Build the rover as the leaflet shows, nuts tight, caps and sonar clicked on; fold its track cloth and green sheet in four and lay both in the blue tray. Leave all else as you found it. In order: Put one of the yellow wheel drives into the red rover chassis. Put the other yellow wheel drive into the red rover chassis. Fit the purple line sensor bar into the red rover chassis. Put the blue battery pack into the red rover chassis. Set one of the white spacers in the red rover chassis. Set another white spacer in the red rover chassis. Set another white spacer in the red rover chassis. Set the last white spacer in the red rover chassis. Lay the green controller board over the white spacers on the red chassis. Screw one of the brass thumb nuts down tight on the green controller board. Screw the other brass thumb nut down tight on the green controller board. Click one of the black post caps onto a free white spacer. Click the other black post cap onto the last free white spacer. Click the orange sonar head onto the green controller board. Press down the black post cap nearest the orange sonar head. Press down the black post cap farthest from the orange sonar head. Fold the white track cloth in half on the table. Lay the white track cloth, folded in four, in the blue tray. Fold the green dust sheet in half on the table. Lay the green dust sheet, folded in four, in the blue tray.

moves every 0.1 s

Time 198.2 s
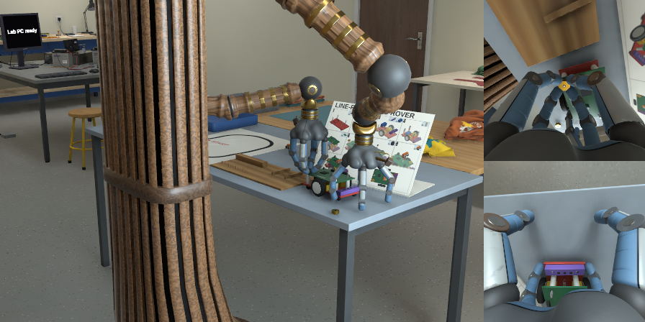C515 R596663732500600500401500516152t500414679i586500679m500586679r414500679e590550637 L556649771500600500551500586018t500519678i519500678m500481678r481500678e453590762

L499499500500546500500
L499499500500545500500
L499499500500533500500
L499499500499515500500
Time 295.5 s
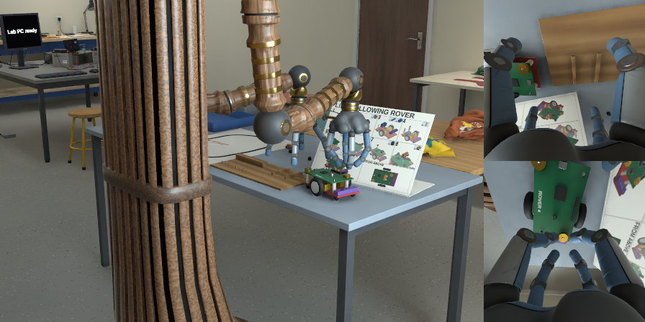C515 R588640755500600500600500498038t500471679i528500679m500529679r471500679e520591679 L549643796500600500402500521195t500610678i610500678m501390679r390500678e451590765

hold
Re508500496
hold
Re510499494
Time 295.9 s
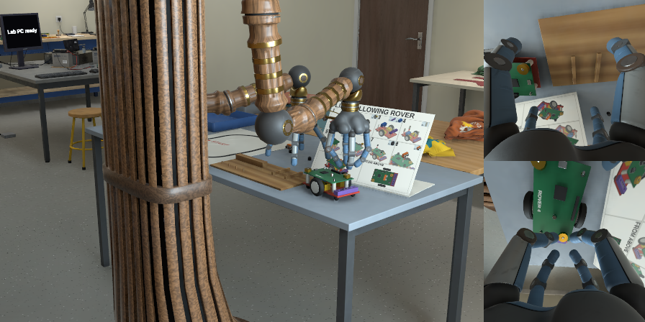C515 R589640754500600500600500498038t500471679i528500679m500529679r471500679e521591678 L549643796500600500402500521195t500610678i610500678m501390679r390500678e451590765

hold
Re512499492
R499499500e516499489
Re517498488
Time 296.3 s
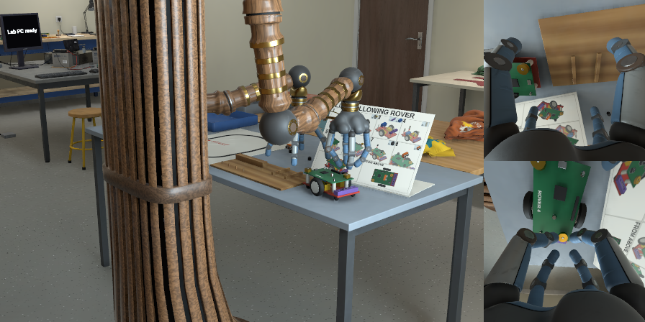C515 R589640755500600500600500498038t500471679i528500679m500529679r471500679e525591675 L549643796500600500402500521195t500610678i610500678m501390679r390500678e451590765

Re518497487
Re520497486
Re522496485
Re524495485
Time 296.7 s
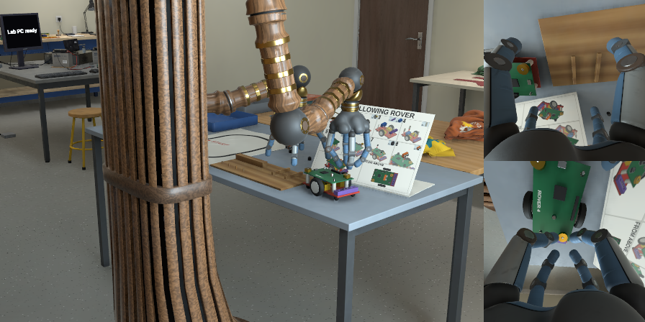C515 R588640755500600500600500498038t500471679i528500679m500529679r471500679e532589669 L549643795500600500402500521195t500610678i610500678m501390679r390500678e451590765

Re524494486
Re524493487
Re524492487
Re524492488 L499500500
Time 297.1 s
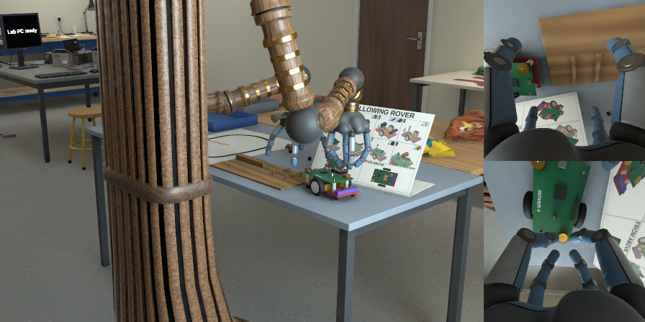C515 R589640755501600500600499498038t500471679i528500679m500529679r471500679e543586663 L549643795500600500402500521195t500610678i610500678m501390679r390500678e451590765

Re524491489
Re525490489
Re525489490
Re525489491
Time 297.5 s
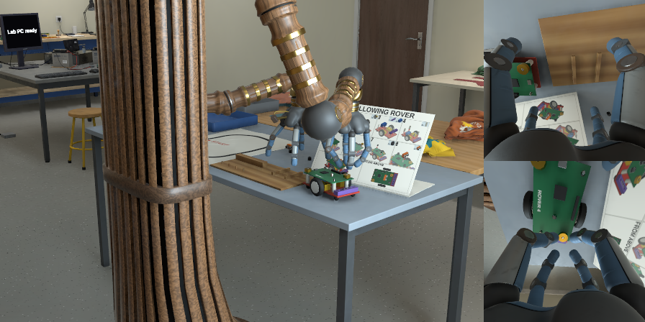C515 R589640755501600500600499498038t500471679i528500679m500529679r471500679e553582657 L549643795500600500402500521195t500610678i610500678m501390679r390500678e451590765

Re525488492
Re525486493
R498499500e525485494
Re525485494
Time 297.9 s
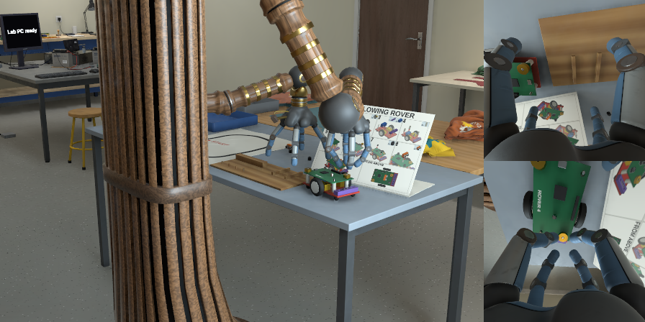C515 R588640755500600500600500498038t500471679i528500679m500529679r471500679e564576654 L549643795500600500402500521195t500610678i610500678m501390679r390500678e451590765

Re525485495
Re524484496
Re524483497
Re524482498
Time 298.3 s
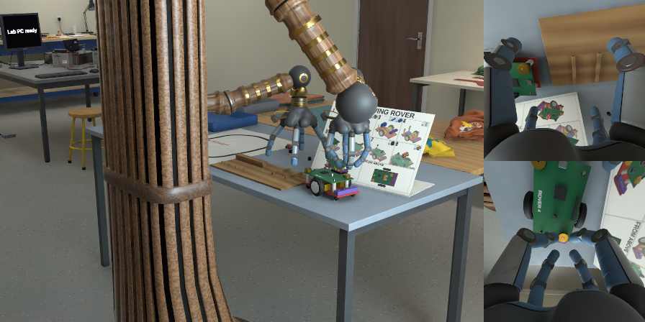C515 R588640755501600500600499498038t500471679i528500679m500529679r471500679e575569651 L549643795500600500402500521195t500610678i610500678m501390679r390500678e451590765

Re524481499
Re524480500
Re523480501
R499498499e521481501 Lt500496500i496500500m499503499r504500500
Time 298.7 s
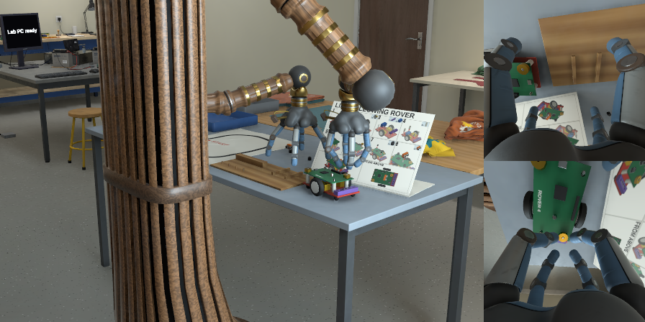C515 R588640755501600500600499498038t500471679i528500679m500529679r471500679e585560651 L549643795500600500402500521195t500610678i610500678m501390679r390500678e451590765

R501495495500499501500e514485497 L497497504t500490500i490500500m499508499r509500500
R503490489500497500500e507490490 L494494509t500487500i487500500m500511499r513500500
R504485482500495500500e506489483 L492492515t500490500i488500500m500511500r512500500
R505482477500495500500e506487478 L491490519t500493500i488500500m500512500r512500500
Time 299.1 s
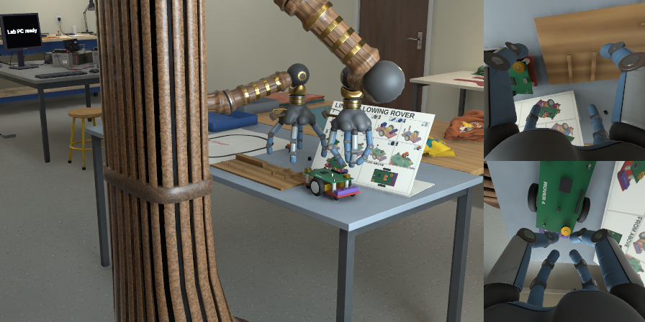C515 R590636750500600500600500502038t500471679i528500679m500529679r471500679e590555646 L548641799500600500402500521174t500596679i596500679m500402679r404500679e451590766

R507481475500494500500e506485476 L491489521t500495500i488500500m500512500r512500500
R507482475500494501500e505484476 L492490521t500495500i487500500m500512500r512500500
R507483474500494501500 L493490521t500494500i487500500m500512500r512500500
R506485473499494500500 L494490521t500493500i487500500m500512500r512500500
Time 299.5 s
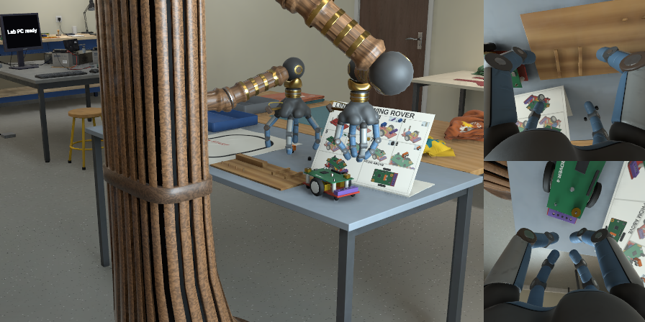C515 R593628738500600501599500512038t500471679i529500679m500529679r471500679e591548634 L545637809500600500402500521152t500589679i581500679m500417679r418500679e452590767

R506486473499494500500 L495491520t500491500i487500500m500512500r512500500
R506487473499495500500 L496492520t500491500i488500500m500512500r512500500
R506487473499495500500 L496492520t500490500i488500500m500512500r512500500
R506488472500494501500 L497491520t500490500i488500500m500512500r512500500
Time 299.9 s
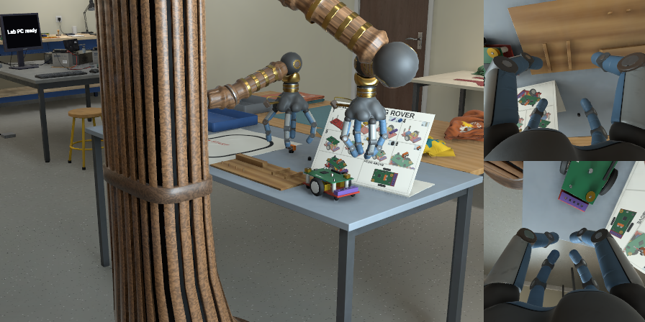C515 R596623726501600500598499520038t500471679i529500679m500529679r471500679e591541623 L543633818500600500402500521126t500578679i566500679m500432679r433500679e456589767

R506488472500494501500e499479475 L498491521t500491500i488500500m500512500r512500500
R506488472499495500500 L499492521t500489500i488500500m500512500r512500500
R505488471499495500500 L501492522t500488500i488500500m500512500r512500500
R506489471500494500500 L501492523t500488500i488500500m500512500r512500500
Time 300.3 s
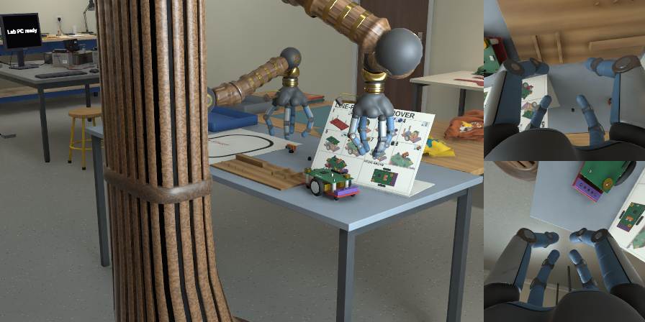C515 R599618713500600500596500529038t500471679i529500679m500529679r471500679e589532611 L544629827500600499402500521098t500564679i551500679m500446679r447500679e462588769

R506489471500494500500 L502492523t500488500i488500500m500512500r512500500
R505490470499495500500 L503492523t500488500i488500500m500512500r512500500
R505491470499495500500 L504493523t500488500i488500500m500512500r512500500
R505491470500494500500 L505493522t500488500i488500500m500512500r512500500
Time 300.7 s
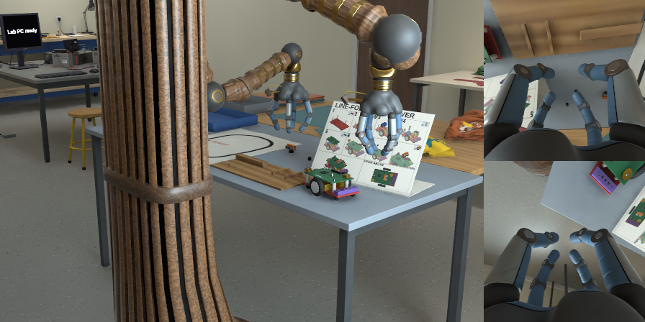C515 R602613700501600500593499537038t500471679i529500679m500529679r471500679e584523599 L546626837500600499402500521068t500548679i537500679m500460679r462500679e471585772

R505491469500494500500e490477477 L506493522t500488500i495500500m500512500r511500500e523491505
R505492469500495500500 L508494521t500488500i494500500m500506500r506500500
R505493468500495501500 L509495519t500488500m500505500r504500500
R505494469499494501500 L510495518t500498499i494500498m500505498r506500498
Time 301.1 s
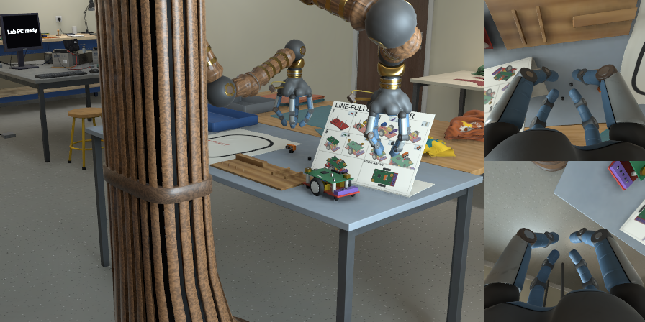C515 R605610686500600501589500545038t500471679i529500679m500529679r471500679e577514588 L550624847500600499402500521043t500533679i529500679m500470679r471500679e480581775

R504496475499495500500 L511495517t500492496i485500493m500516493r515500493
R502498483 L512496517t500496500i500501500m500501500r499500500
R500498491500499500500 L513496517t500494499i495500498m500505498r504500498
L513496517t500492497i490500495m500509495r509500495
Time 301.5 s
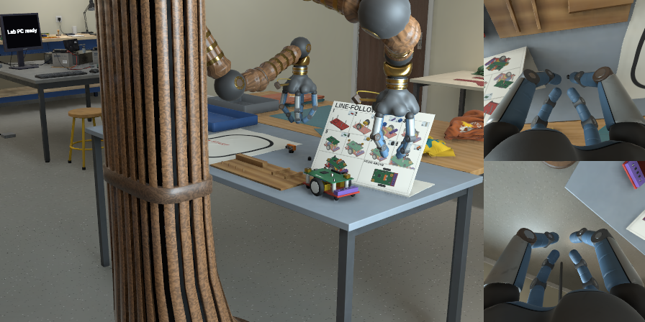C515 R607609677500600500587500550038t500471679i529500679m500529679r471500679e573509583 L556622854500600499402500521029t500527678i523500677m500478677r477500677e488576779

R499499500 L514496517t500502501i504500502m500495502r496500502
L515497516t500503503i509500504m500491504r491500504
L515497516
L515497516t500501501
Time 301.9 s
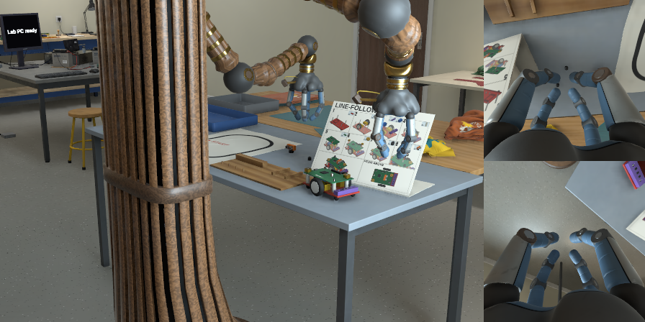C515 R607609677500600500587500550038t500471679i529500679m500529679r471500679e573509583 L563621862499600499402500521034t500527679i526500678m500474678r474500678e496570785

L512497513
L508498509
L503499504
L500499500
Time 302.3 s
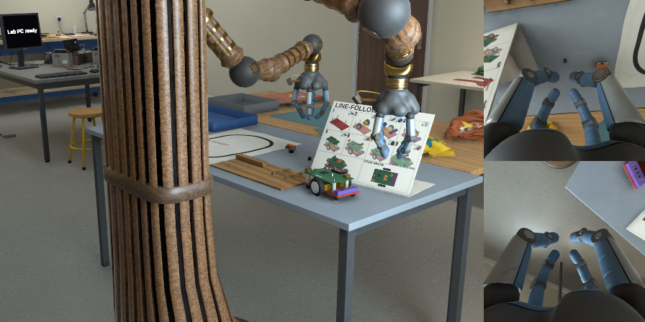C515 R607609677500600500587500550038t500471679i529500679m500529679r471500679e573509583 L567621866499600500402500521035t500528679i527500679m500473679r472500679e500567789

R498499500
hold
hold
R499503500e503503502 L499504500e504501499
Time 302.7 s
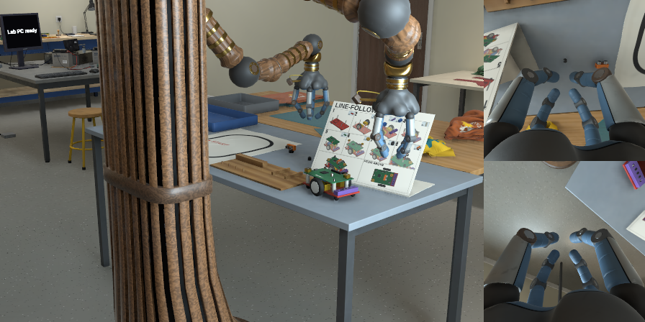C515 R607609677500600500587500550038t500471679i529500679m500529679r471500679e573509583 L567621866500600500402500520035t500528679i527500679m500473679r472500679e500567788

R499510500e503510502 L498510500e504508499
R498516501e502518502 L498517500e502516500
R498521501e502522502 L498522501e501519501
R499525500e501524502 L499525501e501520501
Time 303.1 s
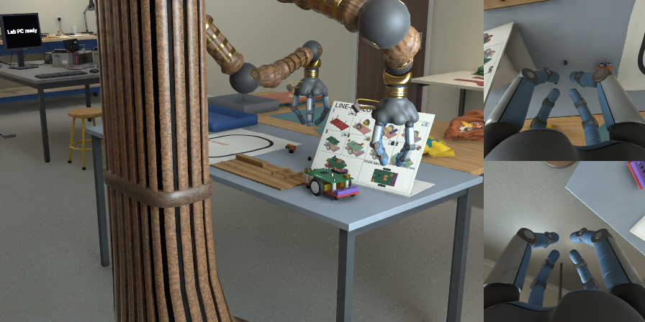C515 R607617678500600500587500550038t500471679i529500679m500529679r471500679e573516583 L567628866500600500402500521035t500528679i527500679m500473679r472500679e500573788

R499524500e501524502 L499523500e501520501
R498520500e501522501 L498520500e501520501
R498519500e502521501 L498519500e501519501
R499518500e502520501 L498519500e501519501
